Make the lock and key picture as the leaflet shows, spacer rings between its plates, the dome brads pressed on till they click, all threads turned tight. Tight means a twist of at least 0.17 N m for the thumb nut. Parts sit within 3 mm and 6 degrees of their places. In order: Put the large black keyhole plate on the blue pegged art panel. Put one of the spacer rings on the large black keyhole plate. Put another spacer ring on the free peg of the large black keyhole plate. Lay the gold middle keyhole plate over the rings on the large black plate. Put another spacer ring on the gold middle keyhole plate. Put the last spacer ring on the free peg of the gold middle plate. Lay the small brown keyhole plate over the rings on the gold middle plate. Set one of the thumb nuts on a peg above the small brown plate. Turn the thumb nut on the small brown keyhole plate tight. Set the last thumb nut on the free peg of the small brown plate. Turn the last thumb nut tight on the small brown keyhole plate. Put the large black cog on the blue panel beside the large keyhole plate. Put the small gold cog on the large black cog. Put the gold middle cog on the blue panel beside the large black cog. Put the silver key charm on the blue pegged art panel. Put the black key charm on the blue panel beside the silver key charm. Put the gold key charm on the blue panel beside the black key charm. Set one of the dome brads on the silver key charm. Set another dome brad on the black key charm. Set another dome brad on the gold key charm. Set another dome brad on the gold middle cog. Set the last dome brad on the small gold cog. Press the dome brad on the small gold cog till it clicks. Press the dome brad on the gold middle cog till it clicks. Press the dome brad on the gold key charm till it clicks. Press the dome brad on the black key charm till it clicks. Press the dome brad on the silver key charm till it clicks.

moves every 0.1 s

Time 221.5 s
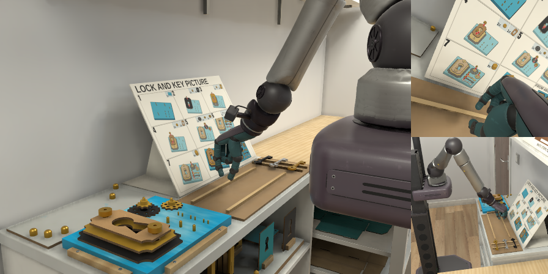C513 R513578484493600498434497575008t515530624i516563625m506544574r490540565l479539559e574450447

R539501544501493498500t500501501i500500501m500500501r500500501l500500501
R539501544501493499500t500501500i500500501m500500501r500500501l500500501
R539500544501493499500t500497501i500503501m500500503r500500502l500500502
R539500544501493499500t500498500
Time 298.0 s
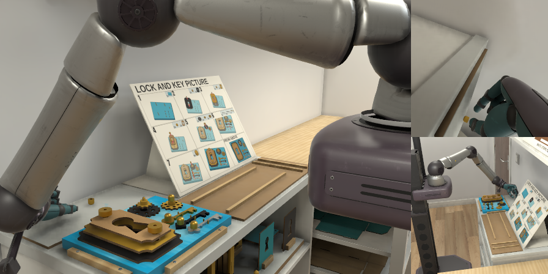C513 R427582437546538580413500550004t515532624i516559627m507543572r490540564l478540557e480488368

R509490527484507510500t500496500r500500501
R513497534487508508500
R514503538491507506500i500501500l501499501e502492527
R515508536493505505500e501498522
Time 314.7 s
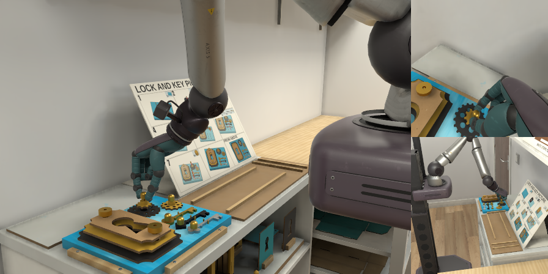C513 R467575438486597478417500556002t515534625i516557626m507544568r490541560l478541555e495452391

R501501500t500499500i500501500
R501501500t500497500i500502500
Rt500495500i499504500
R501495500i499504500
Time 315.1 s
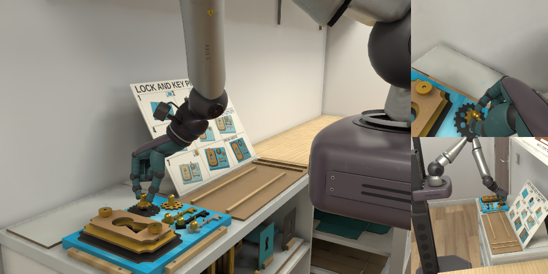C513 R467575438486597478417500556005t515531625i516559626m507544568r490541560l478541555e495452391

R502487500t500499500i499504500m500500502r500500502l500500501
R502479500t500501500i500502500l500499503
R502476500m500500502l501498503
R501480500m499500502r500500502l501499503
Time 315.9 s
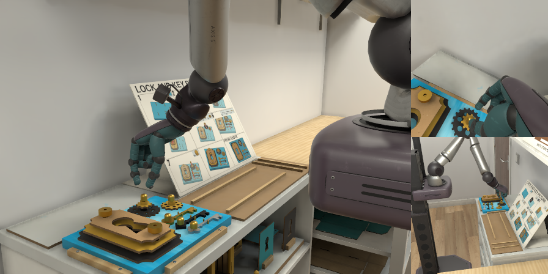C513 R467568439486597478417500556008t515531625i515563626m506544573r490541565l478539559e500445389

Ri500499500r500499501
Rm500499501r500499501
Rt505502500i499506501m500500502
Rt529514496i499530500m499500517r500497506l500500501
Rt546533483i504557490m498531547r498509535l499501519
Rt543549467i506562479m497584542r493552553l491525542
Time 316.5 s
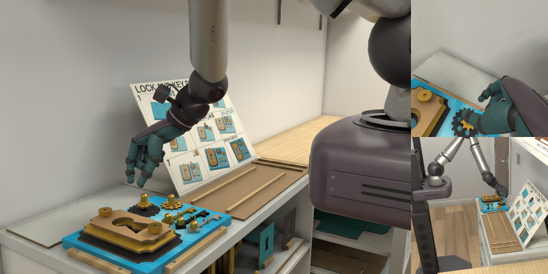C513 R467568439486597478417500556011t545544621i515594626m505546597r490538578l478538565e500445389

Rt517555457i507545476m499603509r493597529l483570533
Rt496543464i508522483m500573484r494593495l483577507
Rt491522481m501528483r499545485l487551487
Rt493507495i502500500m501508493r500511492l496516489
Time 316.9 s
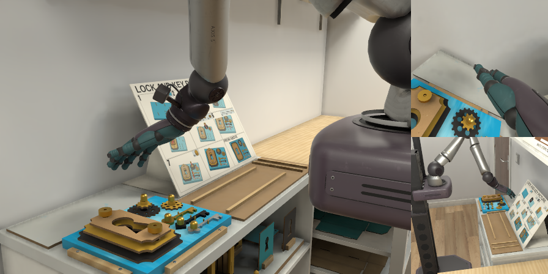C513 R467568439486597478417500556028t562601575i525639602m504648608r482638605l461614593e500445389

Rt498491507i494477518m500479512r501492506l497504496
Rt492477513i490443527m499426514r503452515l502478512
Rt481464512i492426520m501400480r506412493l513438506
Rt469457500i499435505m502427455r506418456l518427479
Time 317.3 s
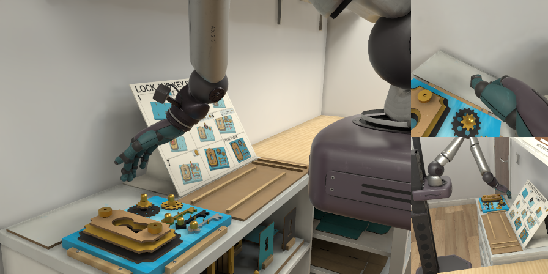C513 R467568438486597478417500556000t550580588i515586628m504574619r487584619l464589604e500445389

Rt473466493i502462496m502470460r504455450l513450459
Ri502482496l508484465
Rt493492497i500495499m501498493l503498485
Rt498497499i500497499r500500495l501500495
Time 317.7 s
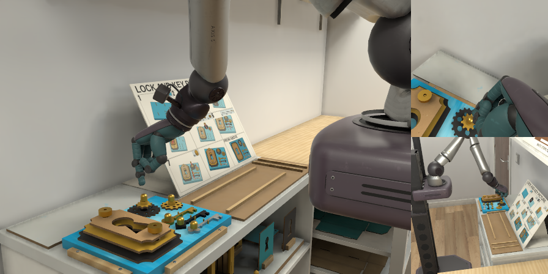C513 R467568439486597478417500556000t524547582i517549625m506544578r490539570l477539562e500445389

R501500499504497501500t498498499
R501501499509494502500l500500499
R502502497516489504500t498499499m500500499
R503504496522485506500i500501501e480522476
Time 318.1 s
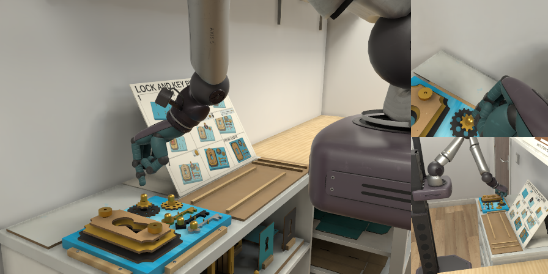C513 R467568438485597483415497553000t522545581i517547624m506543575r490540566l478539560e498447387

R503505497524484508500
R503504498522486508500
R503503499516490506500
R503501500
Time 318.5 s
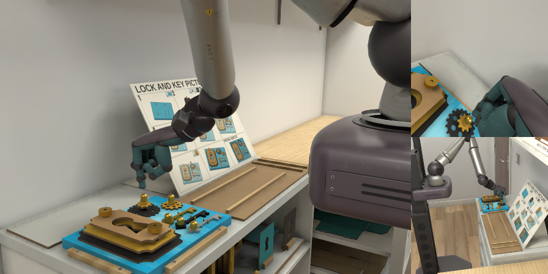C513 R467569438479598503409480535000t521545580i517548625m506543574r490540566l477539560e492454380

hold
hold
hold
hold
R501503500
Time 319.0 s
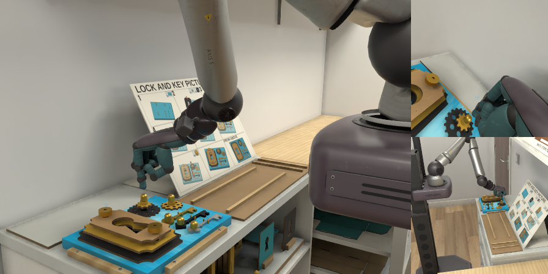C513 R467570438477597508408476531000t521545580i517548625m506543574r490540566l477539560e491456380

R500506499
R500511499
R501514499
R502516500
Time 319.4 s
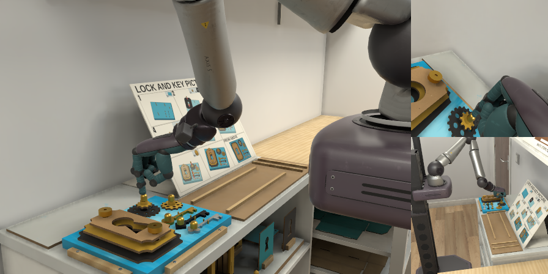C513 R467573438477597508408476531000t521545580i517548625m506543574r490540566l477539560e490458380

R502516501i500499500
R503516500
R503513500
R503506500i500501500
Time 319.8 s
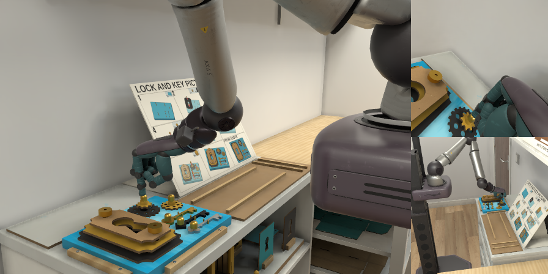C513 R467573438475597508409474531000t521544580i518547624m506543574r490540566l477539560e489460381

R503497500
R506491502i499502501
R510487504
R521487510
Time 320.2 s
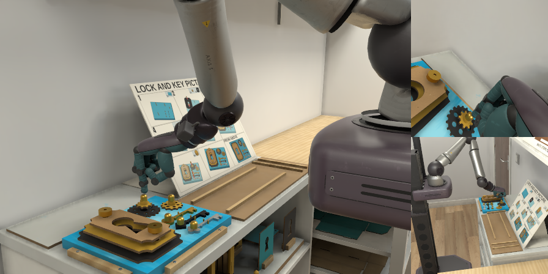C513 R468571439477597508408476531000t521544580i517547624m506543574r490540566l477539560e490458380

R530490514
R535496517i500501500
R534501517
R526509513
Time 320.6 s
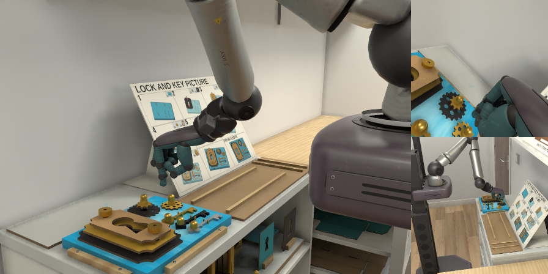C513 R478570444477597508408476531000t521544580i518546624m506543574r490540566l477539560e491457386

R517516508500499500500
R508519504i500502501
R504520501
R502520500
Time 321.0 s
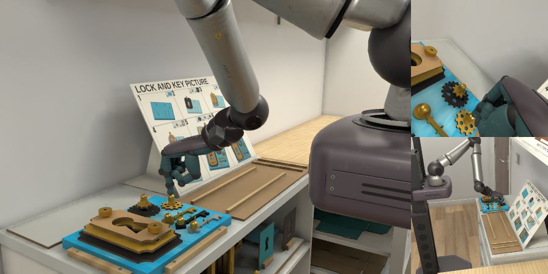C513 R481576445477597508408476530000t521544580i518547624m506543574r490540566l477539560e489463391

R502518500
R502516500
R502513500i499501500
R502506500
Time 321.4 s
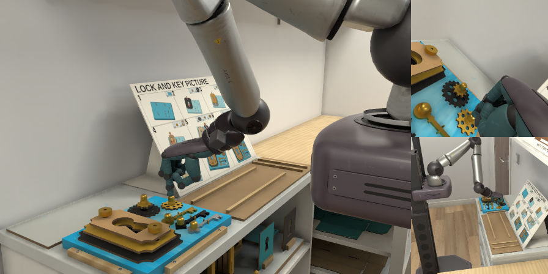C513 R480576445476597508408474530000t521544580i517546624m506543574r490540566l477539560e488465392

R502497499
R502490495i499503501
R502485489
R502485475i499503501
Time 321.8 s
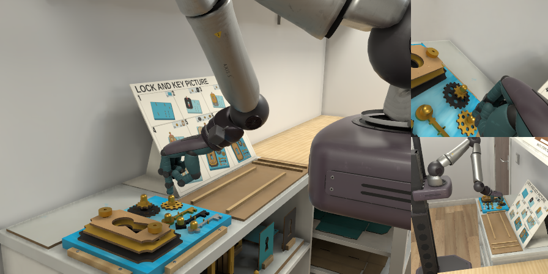C513 R481574443477597508408476531000t521544580i517548625m506543574r490540566l477539560e489463390

R502489463i500501500
R501495453i500499500
R501499452
R502504460
